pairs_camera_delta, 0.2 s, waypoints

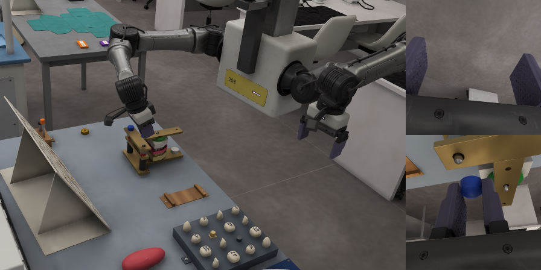R -185 -14 1495, 20 72 66, -51 -50 70, 21. L 308 21 1202, -12 84 52, -67 -46 58, 94. Base. Camera 948, 13 -85 -52

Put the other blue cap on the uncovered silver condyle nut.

R: position x=+0 y=+11 z=-7 rotation rx=-0.5 ry=+0.3 rz=+0.2 grip=-21 | L: position x=+0 y=+0 z=+1 rotation rx=+0.1 ry=+0.0 rz=+0.1 | base forward=+0 left=+0 turn_left=+0.0
